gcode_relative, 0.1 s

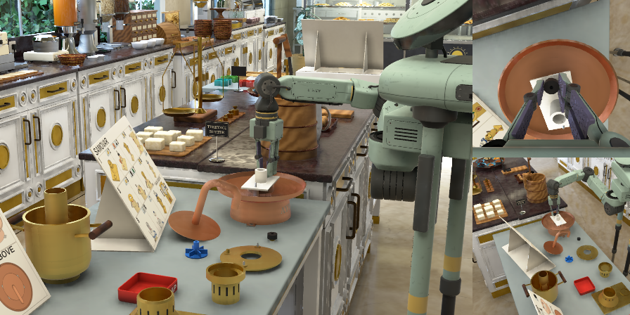R 655 -111 123, 0 0 -100, -100 -2 0, 25. Base. Camera -338 1616 668, 52 -82 -25, -84 -54 0

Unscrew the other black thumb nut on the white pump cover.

G91 G1 X0.0 Y0.0 Z0.0 A0.0 B0.0 C12.8 S0.0
